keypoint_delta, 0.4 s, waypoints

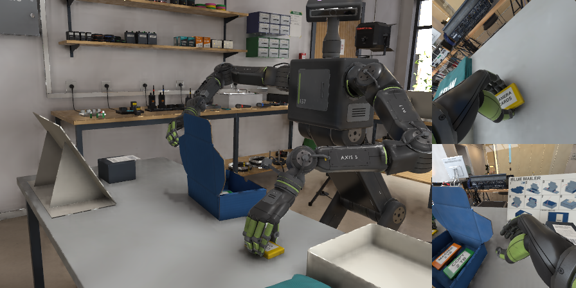R -114 252 1304, 24 71 -66, -85 -17 -50, 30, tips 15 24 124, 21 69 125, 4 69 125, -13 70 121, -27 72 109. L 115 406 811, -1 100 0, 81 0 59, 49, tips 15 -11 124, 21 -75 125, 4 -76 125, -13 -76 121, -27 -89 109. Base. Camera 1202, 0 20 98, 100 -1 0

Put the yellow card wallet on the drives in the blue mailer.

R482504483499467465479482485t500500500i500500500m500500499r500499500l500500500 L500500500489500491512500508t500470494i499516497m500509498r500504499l500500500 B500500500
